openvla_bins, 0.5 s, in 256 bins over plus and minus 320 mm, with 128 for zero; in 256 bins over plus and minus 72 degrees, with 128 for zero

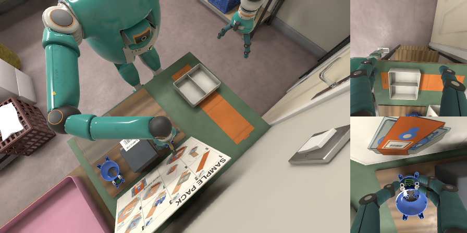R -35 106 718, 4 31 95, -84 53 -14, 36, tips 0 -26 145, 12 27 147, -12 26 147. L 255 -315 707, 4 31 95, 65 72 -26, 126, tips 0 75 145, 12 -74 147, -12 -74 147. Base. Camera 759, -4 -31 -95

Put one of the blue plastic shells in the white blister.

128 124 117 128 128 128 42 128 128 128 128 128 128 128 128 128 128 128 128 128 128 128 255 128 128 128 128 128 128 128 128 128 128 128 128
